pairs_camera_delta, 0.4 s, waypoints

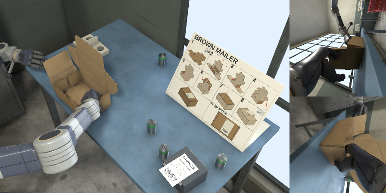R -186 41 1332, 47 18 87, -69 -54 48, 3, tips 16 43 122, 22 62 123, 7 62 123, -10 44 56, -22 42 51. L -425 -136 1427, 94 18 30, -28 -14 95, 63, tips 15 -8 124, 24 -86 126, 7 -85 126, -10 -41 66, -22 -39 60. Base. Camera 1864, 0 -67 -75

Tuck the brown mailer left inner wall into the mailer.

R: position x=+0 y=+9 z=+10 rotation rx=-0.6 ry=-0.5 rz=+0.3 grip=-3 thumb thumb_x=+4 thumb_y=+33 thumb_z=-20 index index_x=-1 index_y=-8 index_z=-3 middle middle_x=-1 middle_y=-14 middle_z=-7 ring ring_x=+0 ring_y=-1 ring_z=+1 little little_x=+0 little_y=+0 little_z=+0 | L: position x=+36 y=-2 z=-29 rotation rx=-3.2 ry=-4.7 rz=+3.7 thumb thumb_x=+0 thumb_y=+0 thumb_z=+0 index index_x=+0 index_y=+0 index_z=+0 middle middle_x=+0 middle_y=+0 middle_z=+0 ring ring_x=+0 ring_y=+0 ring_z=+0 little little_x=+0 little_y=+0 little_z=-1 | base forward=+0 left=+0 turn_left=+0.0
